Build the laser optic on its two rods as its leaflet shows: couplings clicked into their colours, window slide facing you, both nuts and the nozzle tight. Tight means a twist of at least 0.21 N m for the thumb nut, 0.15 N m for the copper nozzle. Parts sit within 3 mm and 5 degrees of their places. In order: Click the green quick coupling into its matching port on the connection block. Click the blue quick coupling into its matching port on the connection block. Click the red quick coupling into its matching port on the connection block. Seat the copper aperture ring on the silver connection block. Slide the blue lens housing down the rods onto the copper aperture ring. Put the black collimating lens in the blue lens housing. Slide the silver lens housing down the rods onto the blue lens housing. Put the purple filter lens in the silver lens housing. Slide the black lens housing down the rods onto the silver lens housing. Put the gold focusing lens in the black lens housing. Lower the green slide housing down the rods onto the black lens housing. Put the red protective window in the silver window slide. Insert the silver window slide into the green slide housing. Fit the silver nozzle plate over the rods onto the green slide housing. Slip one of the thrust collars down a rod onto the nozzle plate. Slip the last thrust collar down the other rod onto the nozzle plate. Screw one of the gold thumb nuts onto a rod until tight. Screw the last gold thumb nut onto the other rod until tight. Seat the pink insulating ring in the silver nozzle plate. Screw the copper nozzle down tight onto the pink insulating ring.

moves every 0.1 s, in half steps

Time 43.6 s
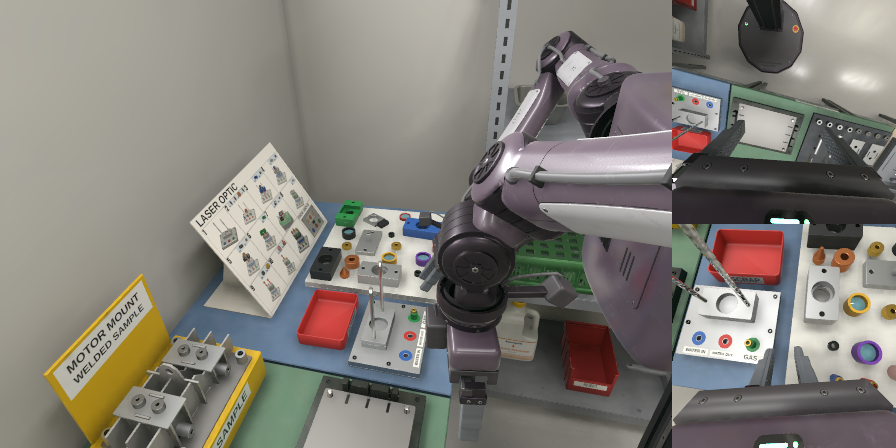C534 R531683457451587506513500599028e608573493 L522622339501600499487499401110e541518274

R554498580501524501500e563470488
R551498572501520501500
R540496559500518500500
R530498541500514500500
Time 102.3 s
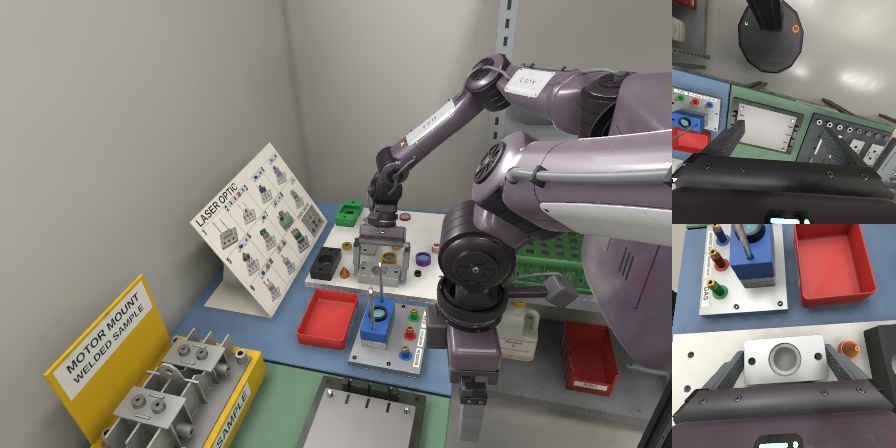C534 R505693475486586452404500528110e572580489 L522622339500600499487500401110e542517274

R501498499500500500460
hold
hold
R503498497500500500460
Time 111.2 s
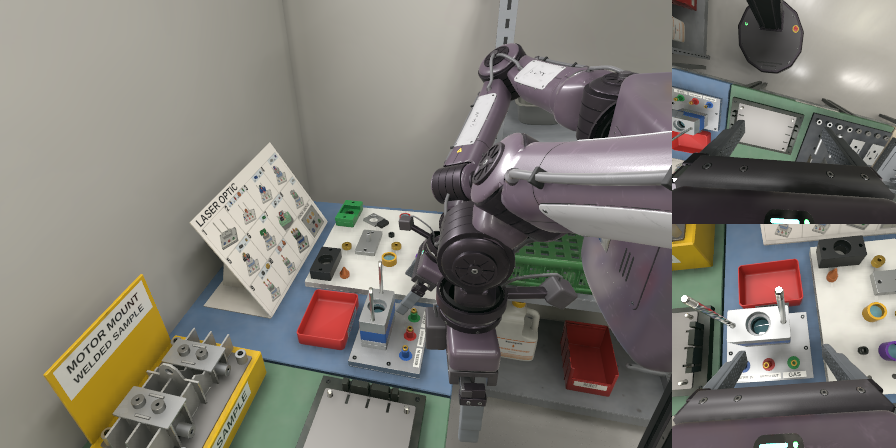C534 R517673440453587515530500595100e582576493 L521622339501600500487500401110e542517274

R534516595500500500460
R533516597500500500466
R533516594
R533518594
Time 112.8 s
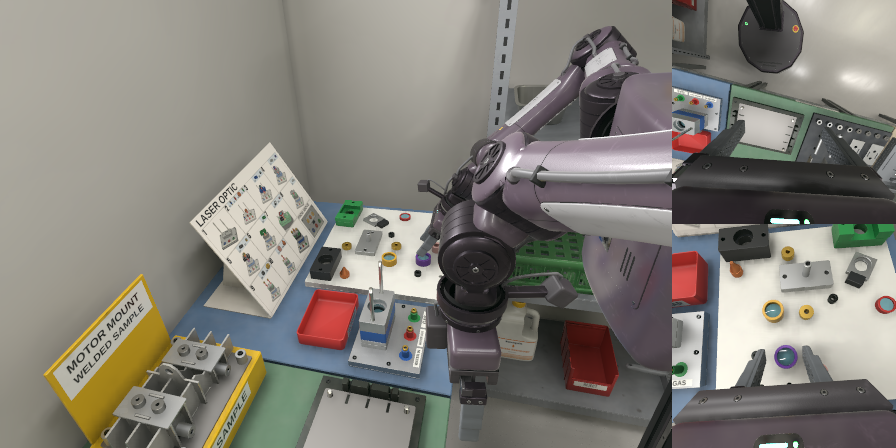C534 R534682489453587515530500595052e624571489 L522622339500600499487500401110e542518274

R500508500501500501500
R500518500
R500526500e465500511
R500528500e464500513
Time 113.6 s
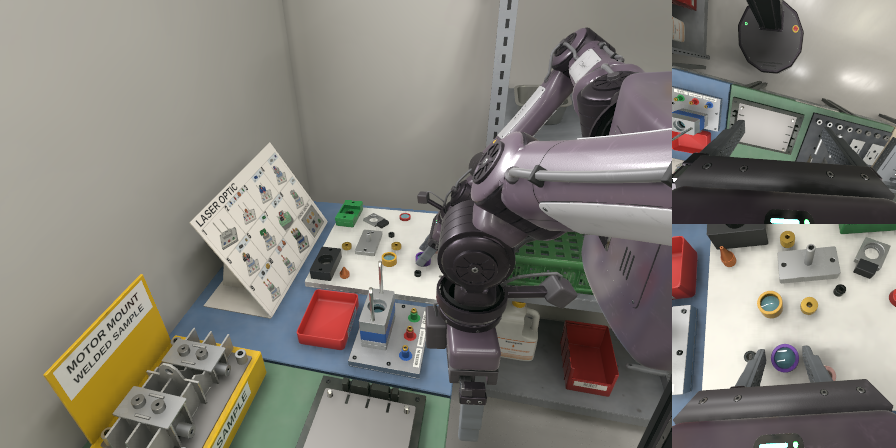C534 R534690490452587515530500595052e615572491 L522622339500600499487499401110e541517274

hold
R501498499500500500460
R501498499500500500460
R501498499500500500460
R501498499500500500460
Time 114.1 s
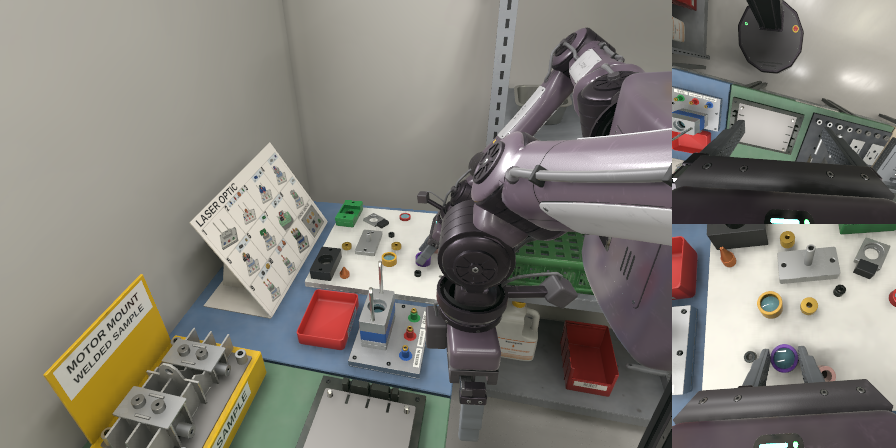C534 R534690490452587515530500595039e615572491 L522622339500600499487499401110e541517274

R501498499500500500490
R501498499500500500490
R503498497500500500490
hold
hold
R501498499
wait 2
R501482499
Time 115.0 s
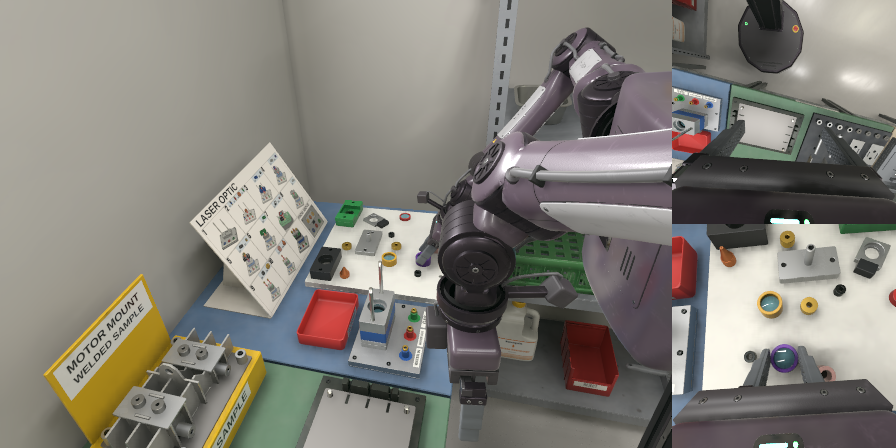C534 R534690490453587515530500595038e615572491 L522622339500600499487499401110e541517274

R501462499
R501448493
R498444485
R492452468
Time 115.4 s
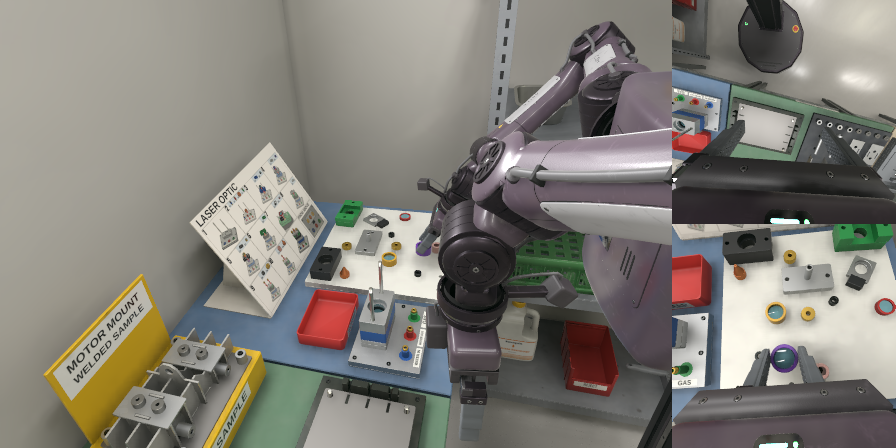C534 R533681488453587515530500595038e623569489 L522622339500600499487499401110e541517274

R486466451
R479476434
R475480419
R473482409
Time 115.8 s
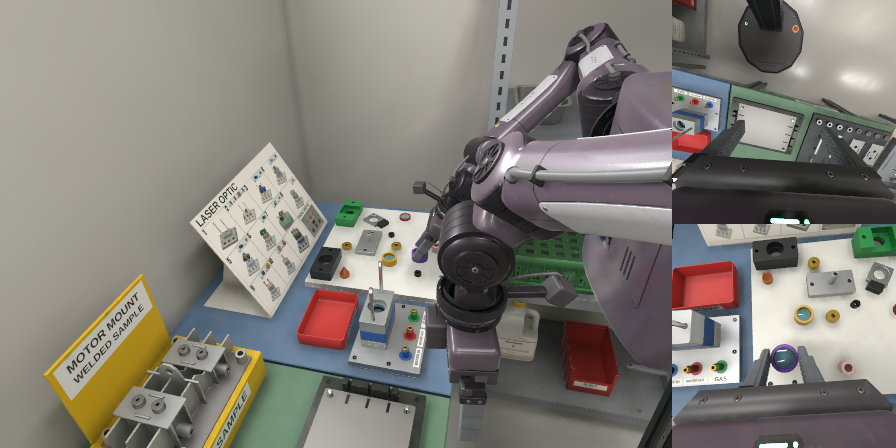C534 R528674472453587515530500595038e620570490 L522622339501600499487499401110e541517274

R473480403
R471478402
R471480402
R471480402
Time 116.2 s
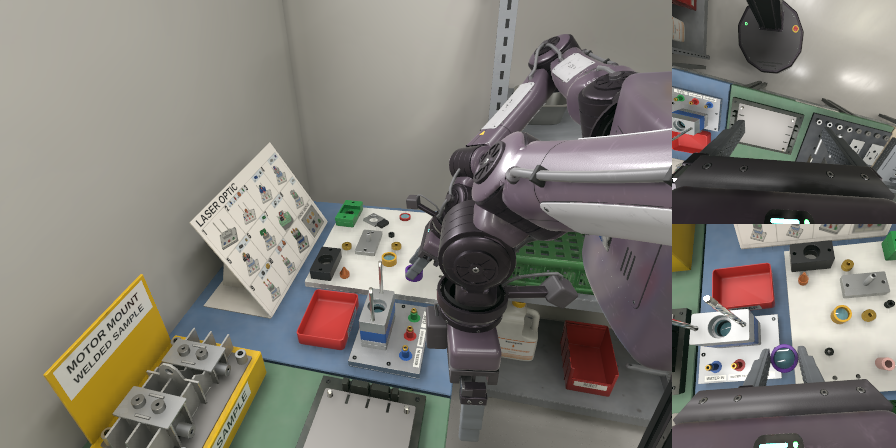C534 R522670451453587515530500595038e604574493 L522622339500600499487499401110e541517274

R471480402
R471480410e362520486
R470484423e365514475
R463492443e387512468
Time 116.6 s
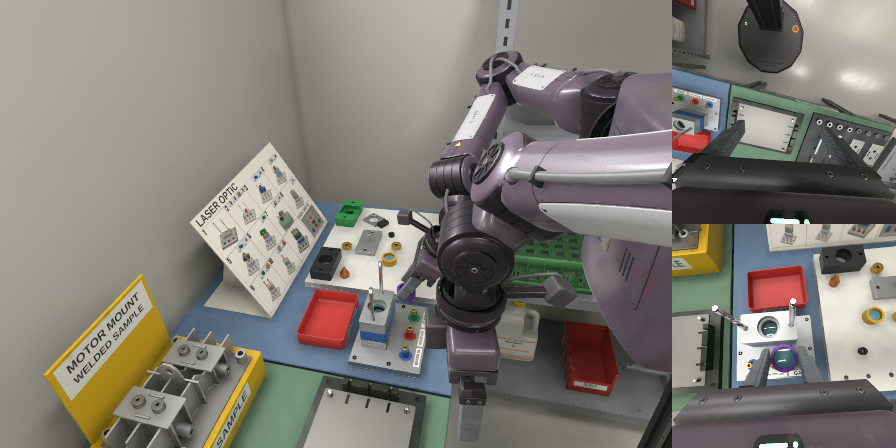C534 R514667433452587515529500596038e577579491 L521622339501600499487499401110e542517274

R452500463500502500500e414508469
R446504488
R446510505
R458510510
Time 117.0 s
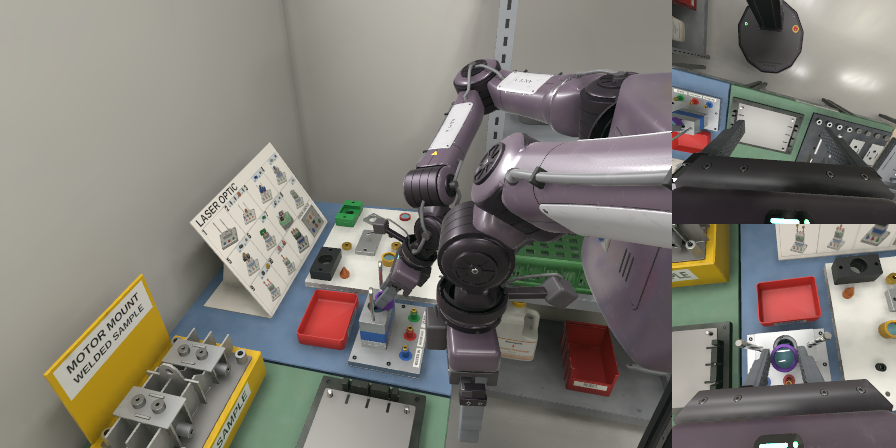C534 R503669431453587515530500595038e564580486 L522622339500600499487500401110e542517274

R472506509
R487500505
hold
hold
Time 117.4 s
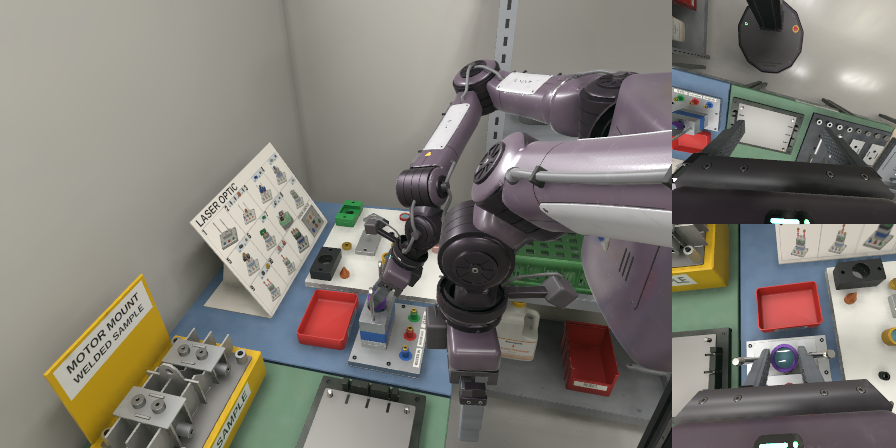C534 R500669432452587515530500595038e564580486 L522622339500600499487500401110e542517274

R503502500
R503508500
R503512500
R501512499
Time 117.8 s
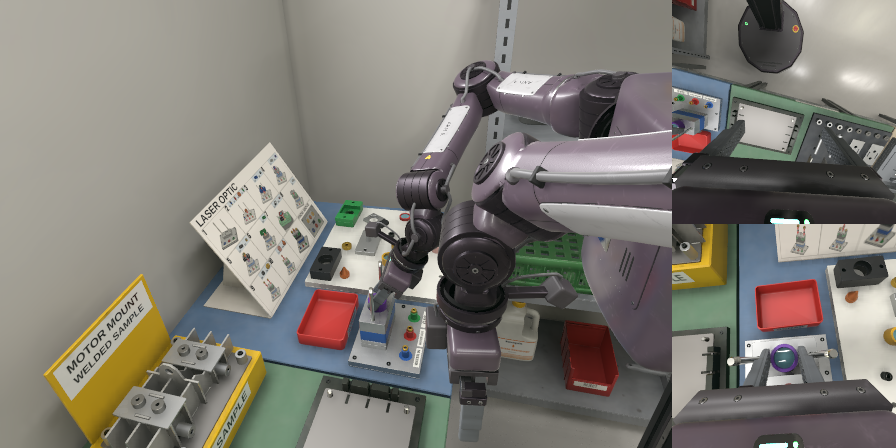C534 R500671433452587515530500595038e564581486 L522622339500600499487500401110e542517274

R501512499
R504510498
R503504497
hold
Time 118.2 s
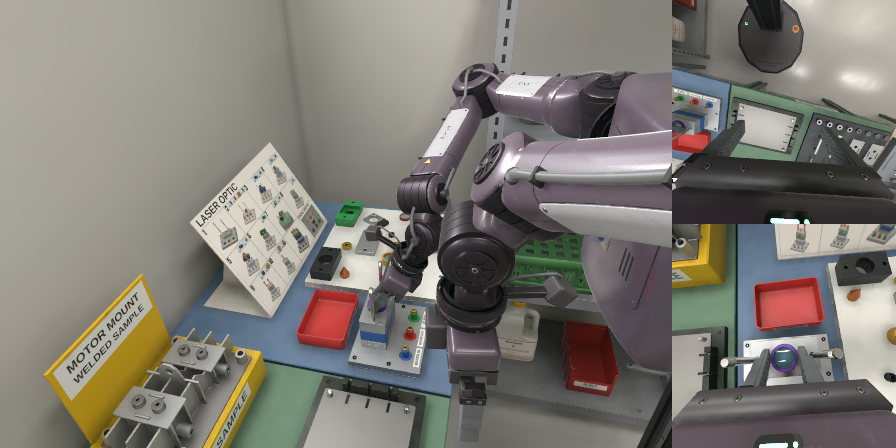C534 R500673433452587515530500595038e564582486 L522622339501600499487500401110e542517274

hold
hold
R501500499500500500510
R501500499500500500507
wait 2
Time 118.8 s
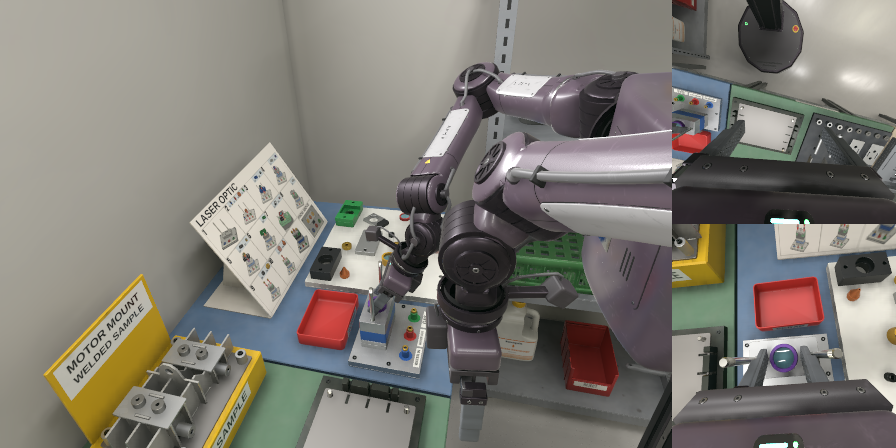C534 R500674433452587515530500595045e564582486 L522622339500600499487500401110e542517274

R503498497500500500497
hold
hold
hold
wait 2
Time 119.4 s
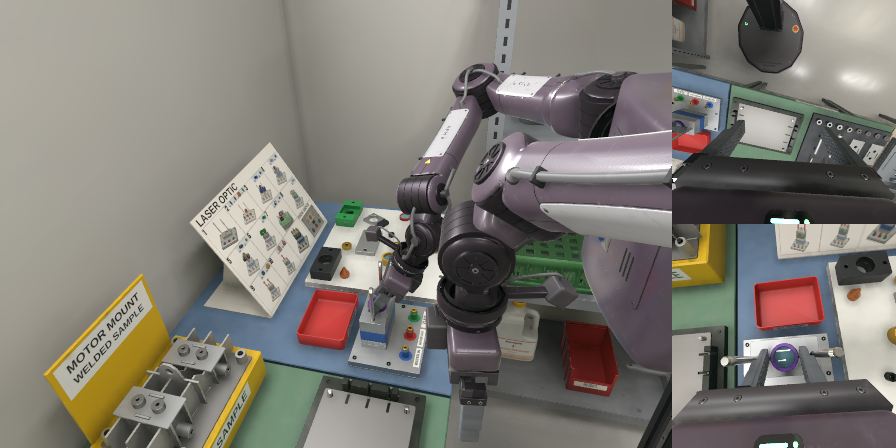C534 R500673433453587515530500595043e564582486 L522622339500600499487500401110e542517274

R501498499501500501503
R504498498
R517494494
R532488489
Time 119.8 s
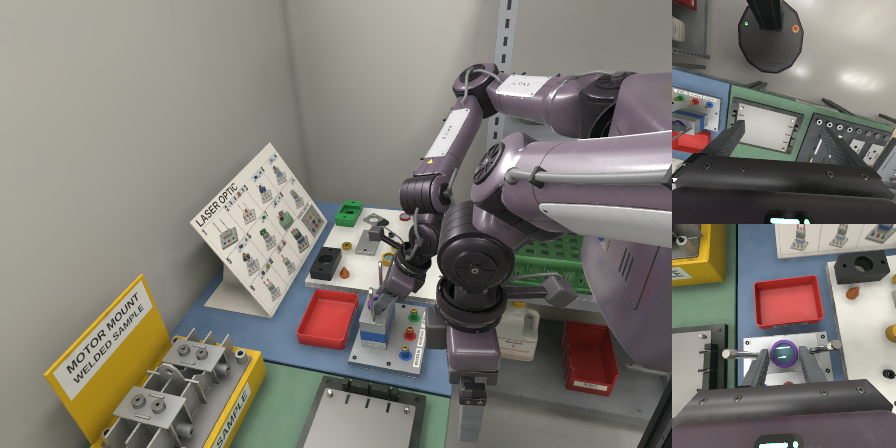C534 R502673432452586516530500595046e564582486 L521622339501600499487500401110e542517274

R549482486
R559480489500500500540
R558482508500500500540
R555486529500500500540
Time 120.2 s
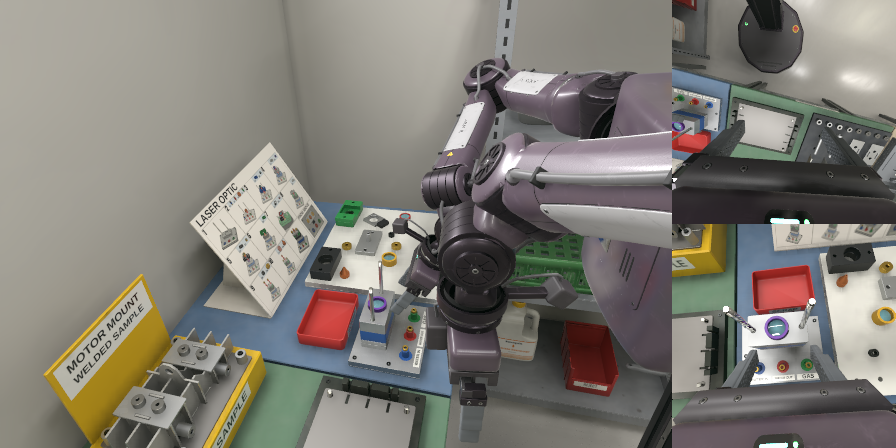C534 R513669431452586515530500595074e570581489 L522622339501600500487500401110e542517274

R544492552500500500536
R534498570
R521502583
R511504587
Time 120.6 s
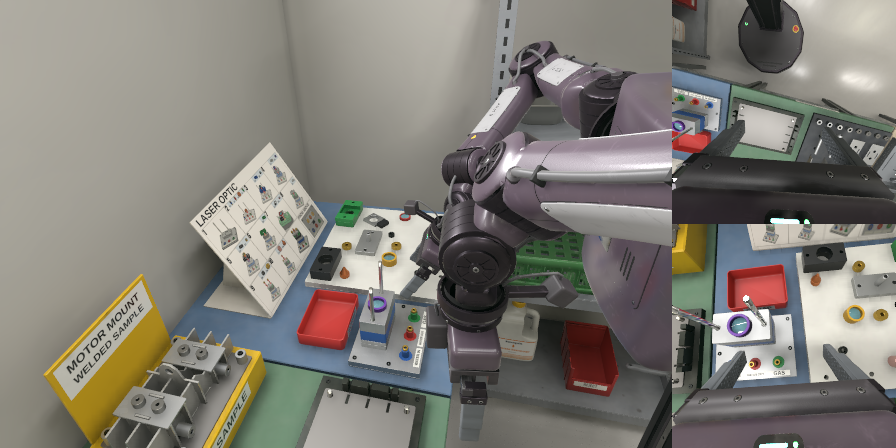C534 R520669448452587515530500595110e594576494 L522622339500600499487500401110e542517274

R487508584
R462512576
R440516567
R426516559
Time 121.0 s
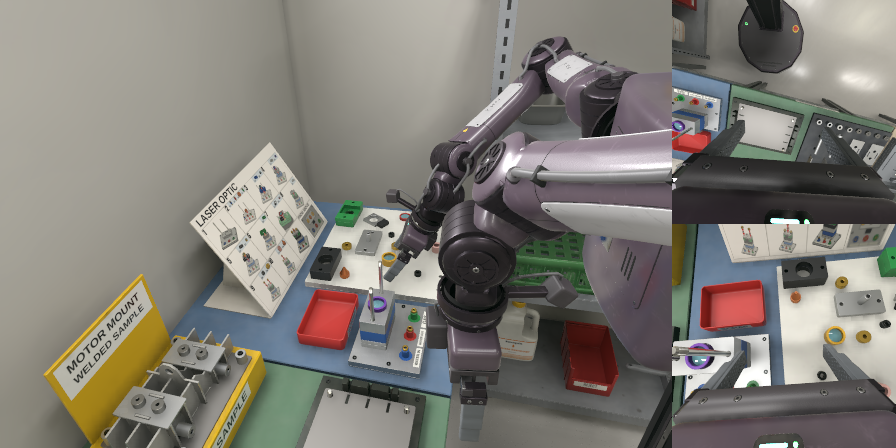C534 R511672465452587515530500595110e601575494 L522622339501600499487500401110e541517274

R420516554
R421518552e433506498
R421518552
R417516554
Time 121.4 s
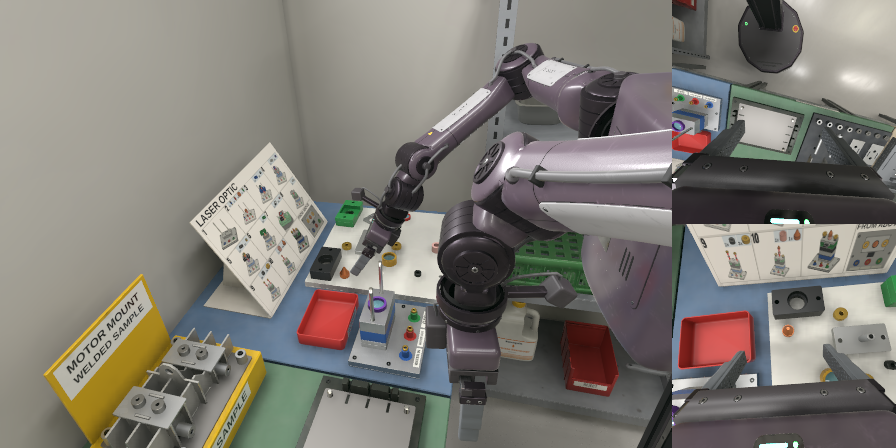C534 R492677477452586515530500595110e587577493 L522622339500600499487499401110e542517274

R420518554
R421518552
R431516545
R440510537
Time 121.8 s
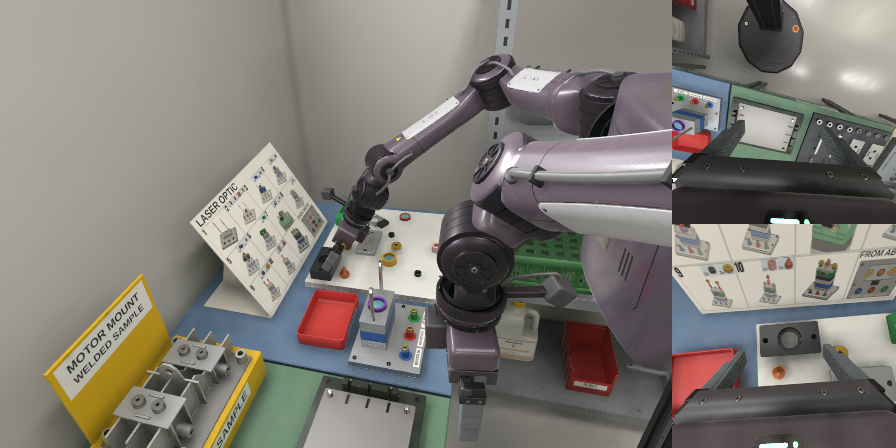C534 R477681487452587515530500595110e573580490 L521622339500600499487499401110e542517274

R458506527
R477504516
R490500507
hold
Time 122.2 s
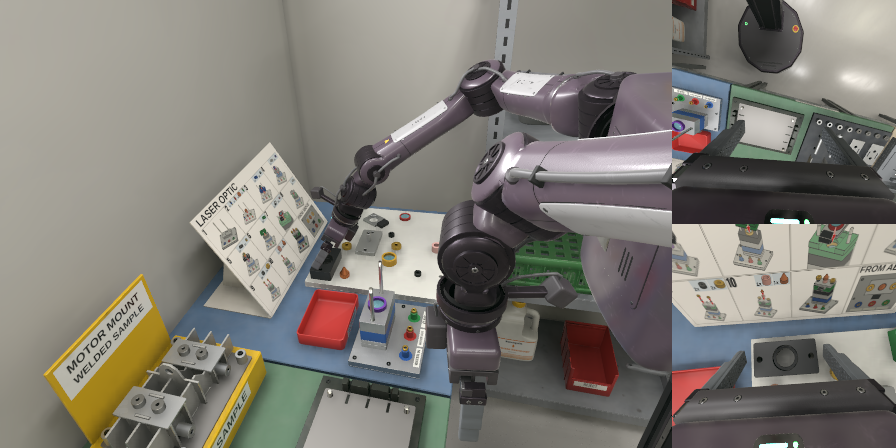C534 R470682492452586515530500595110e568581488 L522622339500600499487499401110e542517274

hold
R503498497500502500500
hold
hold
R501510499
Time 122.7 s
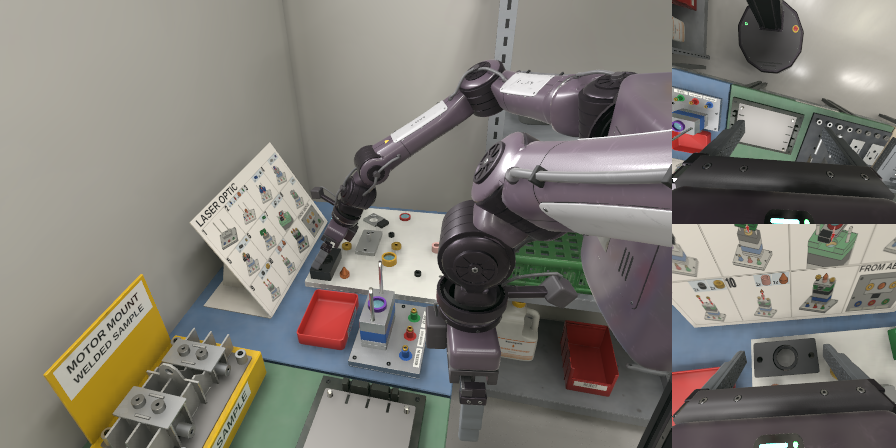C534 R470682492452587515531500595110e567581488 L522622339500600499487499401110e542517274

R501524499500498500500
R501534499
R501534499
R501530499
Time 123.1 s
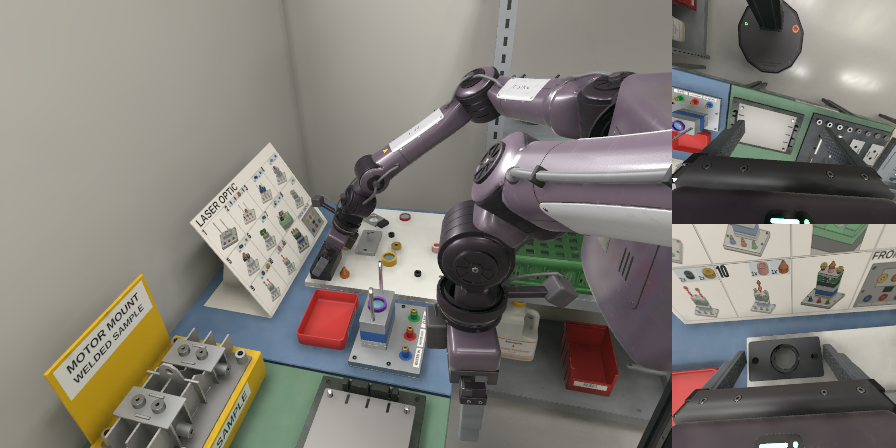C534 R470689492452587515530500595110e565585486 L522622339500600499487499401110e542517274

R501520499
R503510497
hold
hold
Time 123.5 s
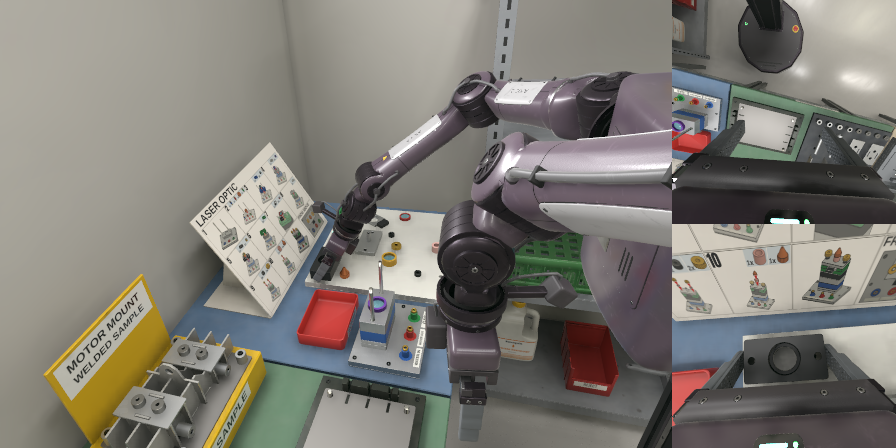C534 R470693492452587515530500595110e564586485 L522622339500600499487499401110e542517274

R501496499500500500460
R501496499500500500460
R501496499501500501460
hold
R503498497500500500460
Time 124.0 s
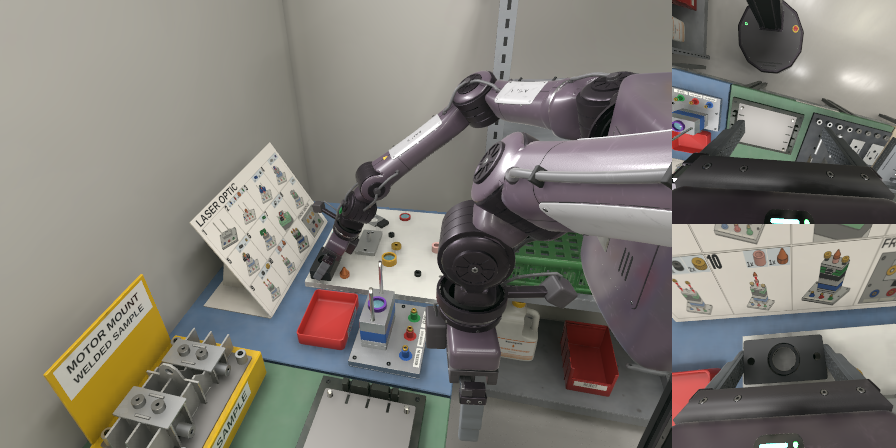C534 R470692492452586515530500595104e564586485 L522622339500600499487499401110e542517274

R503498497500500500490
R503498497500500500490
R503498497500500500490
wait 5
R501480499
R503460497
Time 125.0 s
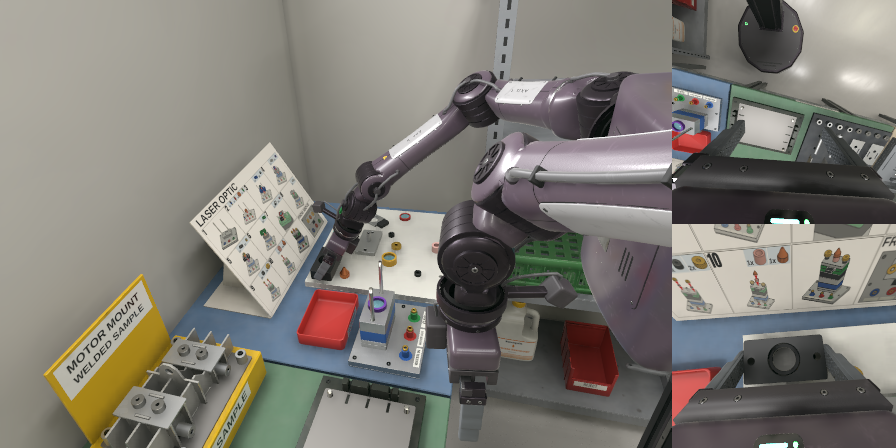C534 R470692492452587515530500595104e564586486 L522622339500600499487499401110e542517274

R505432491
R516416480e527460517
R528410461
R543418445
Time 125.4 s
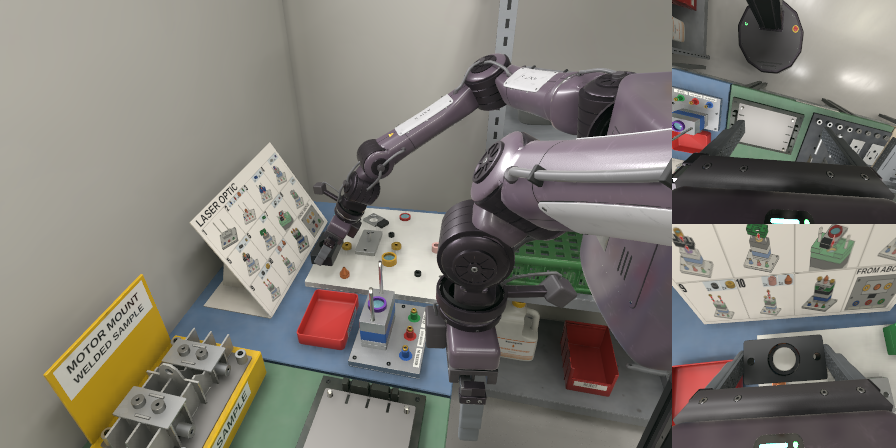C534 R473676488452586515530500595104e572578490 L522622339501600499487499401110e542517274

R552424436
R551426433
R551428433
R550430432
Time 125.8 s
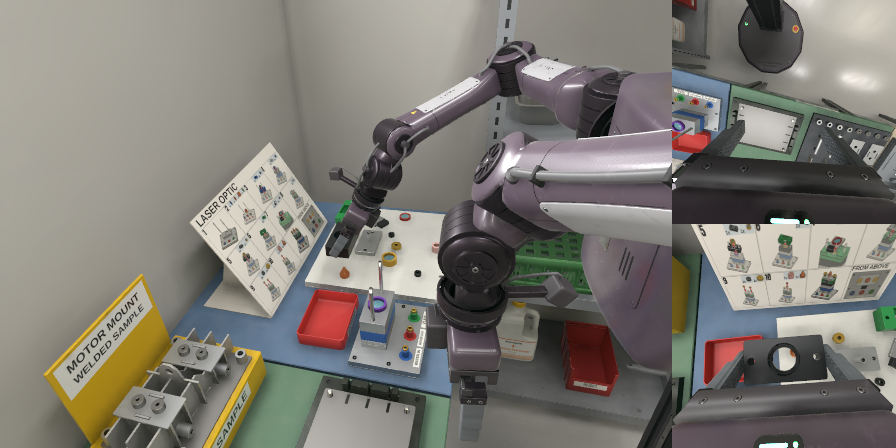C534 R485660474452586515530500595104e583574493 L522622339501600499487499401110e542517274

R551436427
R552442420
R554454413
R553466408
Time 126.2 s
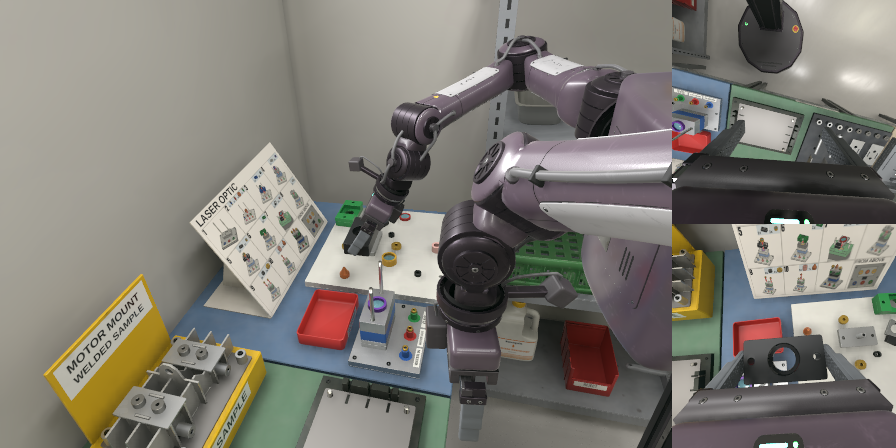C534 R496649458452586515530500595104e586572493 L522622339501600499487499401110e542517274

R551478405
R548490405e435488488
R542500411
R534504422
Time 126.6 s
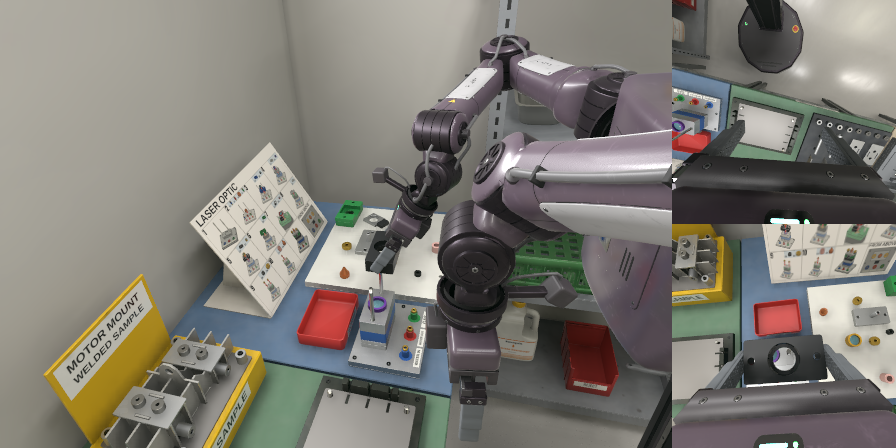C534 R506646438452586515530500595104e574570491 L522622339501600499487499401110e542517274

R525506441e434490474
R517504461e448482479
R512500481e476486488
hold
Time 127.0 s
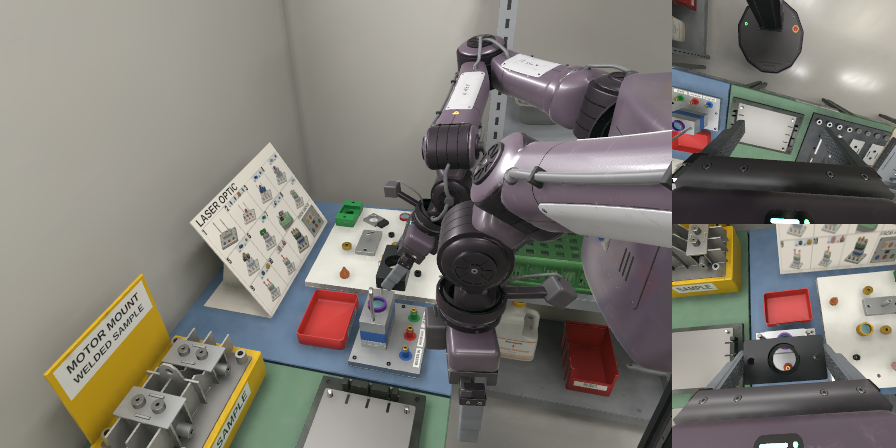C534 R509648429452586515530500595104e564568486 L521622339501600499487500401110e542517274

hold
R501496499
R499496499
R485498505
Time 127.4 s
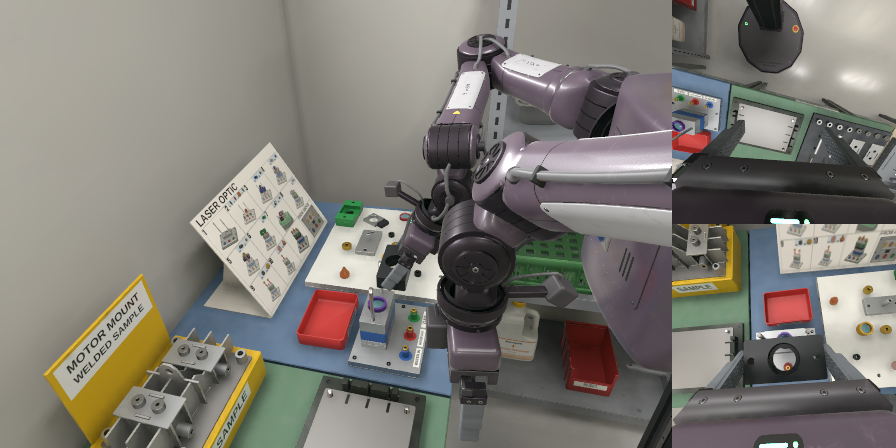C534 R509648430452587515530500595104e564568486 L522622339500600499487500401110e542517274

R469498510
R461498513
R461498513500498500500
R473506508
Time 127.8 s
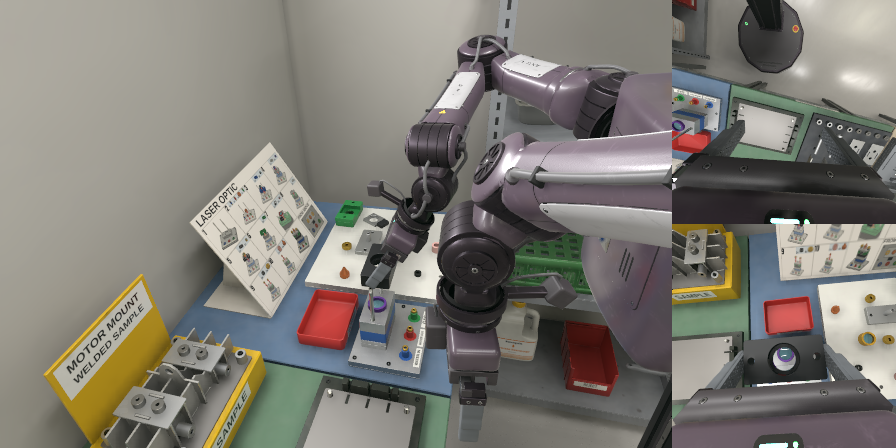C534 R501648432453587515530500596104e564568487 L521622339501600499487500401110e542517274

R489512503
R499514499
R503516497
R503526497
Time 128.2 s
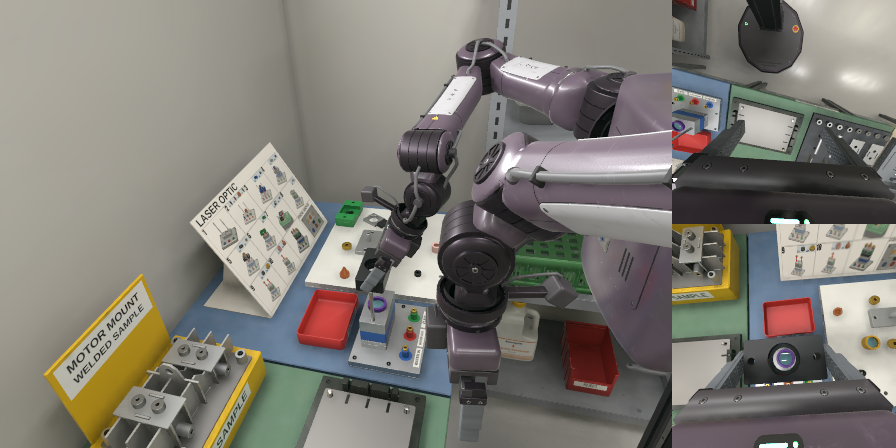C534 R499652433453587515529500596104e563570486 L522622339500600499487500401110e542517274

R501538499
R501550499
R501558499
R501556499e491516492
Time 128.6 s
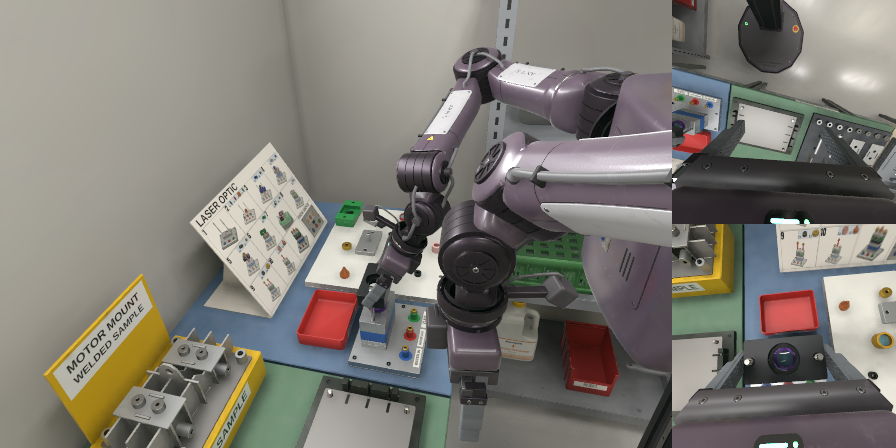C534 R499663433452587515529500596104e563575486 L522622339500600499487500401110e542517274

R501550499
R501536499
R501522499
R501508499
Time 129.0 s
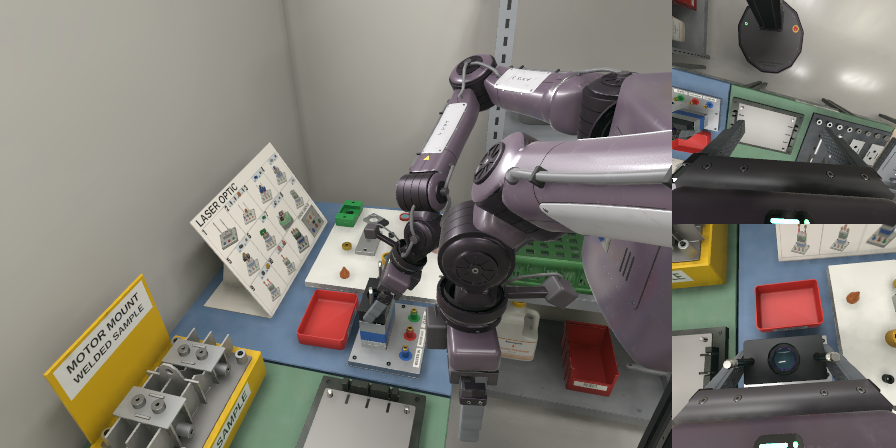C534 R499673433452587515530500596104e562578485 L522622339500600499487500401110e542517274

hold
hold
R501498499500500500510
hold
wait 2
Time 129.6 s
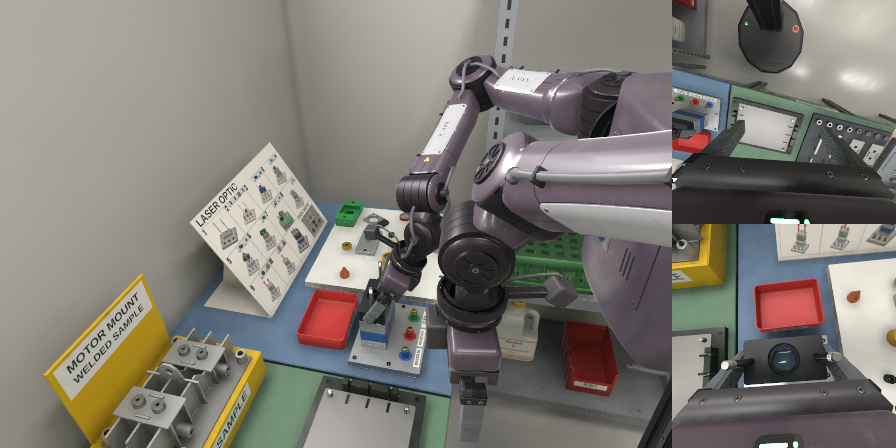C534 R499673433452587515530500595110e561578485 L522622339500600499487500401110e542517274

hold
hold
hold
hold
hold
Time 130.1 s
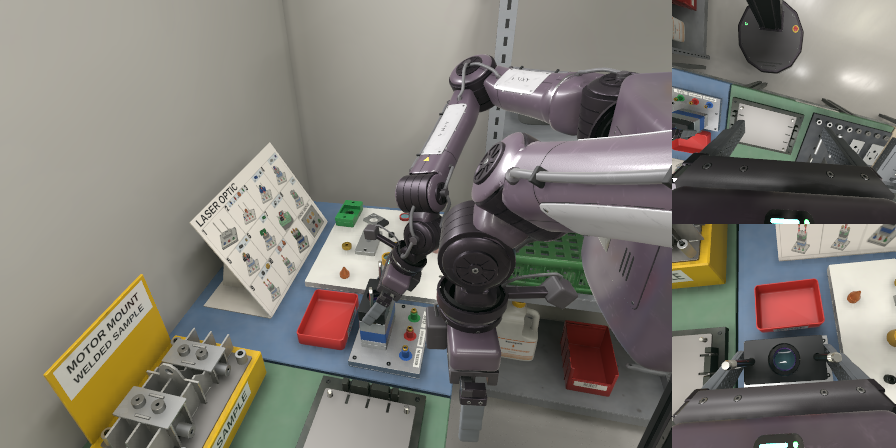C534 R499673433452587515530500596110e562578485 L522622339500600499487500401110e542517274

R517496494
R534490488
R552484483
R563482482
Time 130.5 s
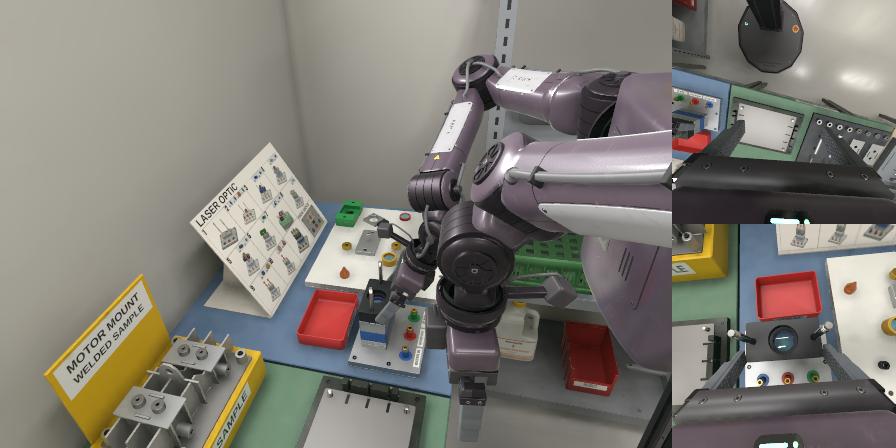C534 R506671431452587515530500596110e563578486 L521622339501600499487500401110e542517274

R568484489
R564488502500500500460
R553494525500500500460
R545500545500500500460
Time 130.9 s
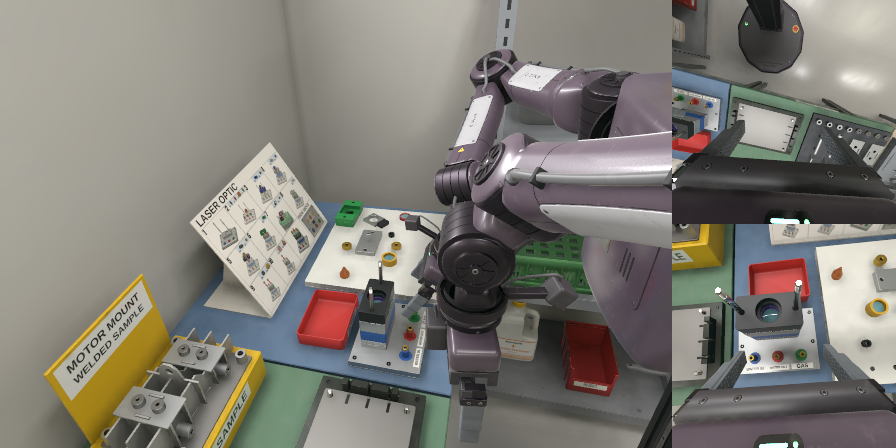C534 R520669433452587515530500595110e574578490 L522622339501600500487500401110e542517274

R542504564
R538506574
R525510578501500501460
R513512580501500501472
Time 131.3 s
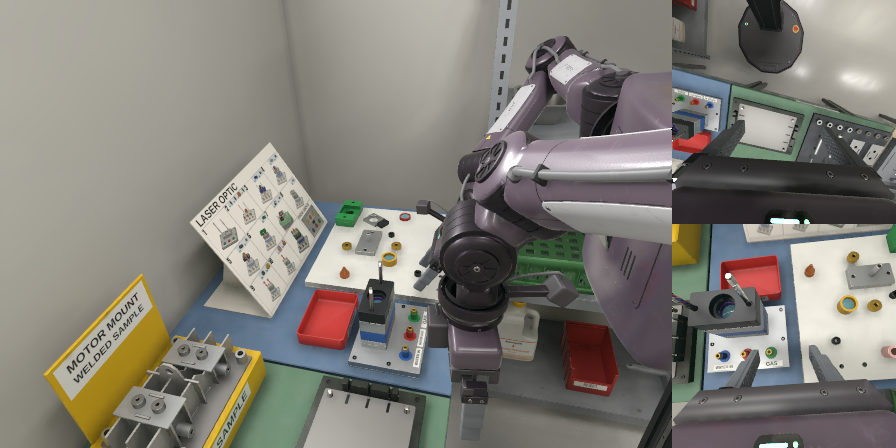C534 R527671450452587515530500595070e603575494 L522622339500600499487500401110e542517274

R494516582
R480518580
R470522582 L500500497
R466524586
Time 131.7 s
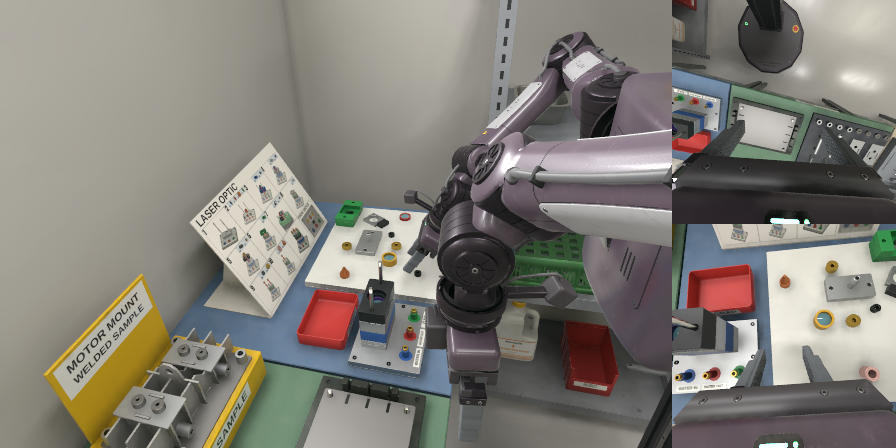C534 R523675466452587515530500595052e611574492 L522622339501600499487500401110e541517274

R465522588
R465522585
R469520575
R474514560
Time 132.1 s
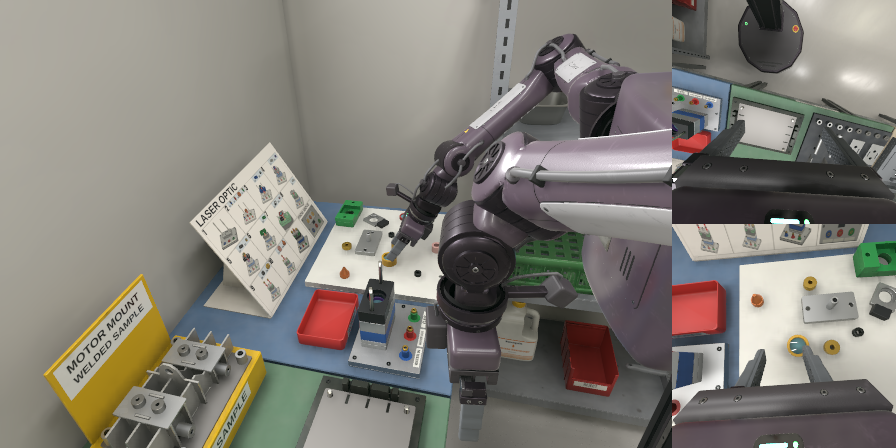C534 R514681487452587515530500595052e607574493 L522622339500600499487499401110e542517274

R482510543
R490506529
R496500513
hold
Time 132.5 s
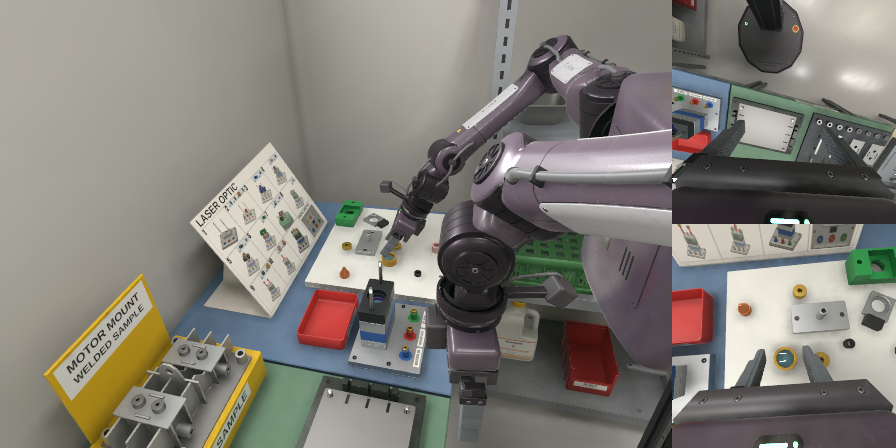C534 R512682492452586515530500595052e604575493 L522622339500600499487499401110e542517274

hold
R503508497
R501520499
R503528500
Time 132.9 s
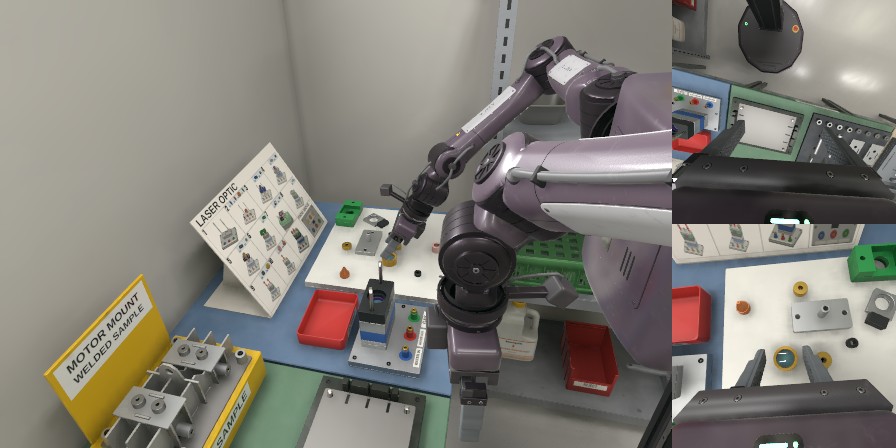C534 R511685492452586515530500595052e602575494 L522622339500600499487500401110e542517274

R503528500
R503522497
R503516497
hold
